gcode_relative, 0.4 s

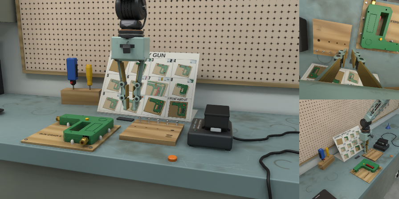R 856 -76 94, -2 1 -100, 0 100 1, 20. Camera -65 -395 349, 94 25 -24, 26 -97 1

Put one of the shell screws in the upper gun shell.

G91 G1 X23.4 Y-22.0 Z-20.2
